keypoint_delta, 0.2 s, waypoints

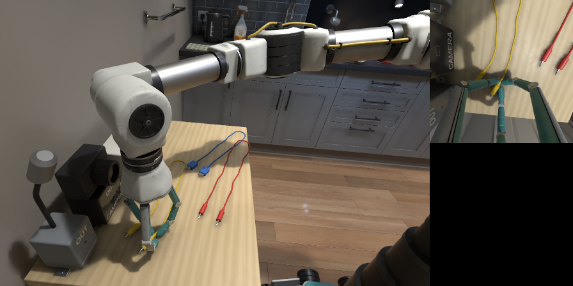R -96 433 270, 1 100 1, 89 0 -45, 10, tips 0 -13 200, 6 3 200, -12 7 199. Camera 445, 4 58 82, 100 -6 0

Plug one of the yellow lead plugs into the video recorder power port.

R500503500504499498496499502t500500500i495497500m500500500
